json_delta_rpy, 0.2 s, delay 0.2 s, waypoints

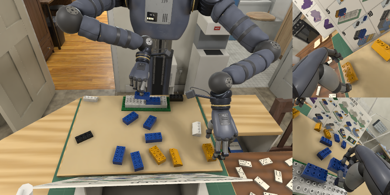R 412 -11 96, 26 0 -97, 97 5 26, 11, tips 17 28 107, 18 64 108, 6 45 63, -10 43 56, -22 41 51. L 593 282 63, 0 -1 -100, -95 -30 0, 71, tips 15 -4 124, 24 -90 126, 6 -90 125, -10 -40 66, -21 -40 59. Base. Camera 1032 123 618, -75 -14 -65, -20 98 2

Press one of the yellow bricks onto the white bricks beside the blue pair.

{"right": {"position": {"x": -49.3, "y": 25.0, "z": -5.1}, "rotation": {"roll": -0.7, "pitch": -0.3, "yaw": 5.0}, "grip": 0.00, "thumb": {"thumb_x": 1.8, "thumb_y": 10.0, "thumb_z": -5.1}, "index": {"index_x": 2.1, "index_y": -10.8, "index_z": -5.2}, "middle": {"middle_x": 0.0, "middle_y": 0.0, "middle_z": -0.1}, "ring": {"ring_x": 0.4, "ring_y": -1.2, "ring_z": 0.9}, "little": {"little_x": 0.4, "little_y": 0.0, "little_z": 0.0}}, "left": {"position": {"x": -0.6, "y": 0.0, "z": -1.0}, "rotation": {"roll": 0.1, "pitch": -0.2, "yaw": 0.0}, "thumb": {"thumb_x": -0.2, "thumb_y": 0.9, "thumb_z": -0.1}, "index": {"index_x": 0.0, "index_y": -0.2, "index_z": 0.0}, "middle": {"middle_x": -0.1, "middle_y": -0.7, "middle_z": -0.1}, "ring": {"ring_x": 0.0, "ring_y": -0.1, "ring_z": -0.6}, "little": {"little_x": 0.2, "little_y": 0.0, "little_z": 0.0}}, "base": {"forward": 0.3, "left": 0.0, "turn_left": 0.0}}
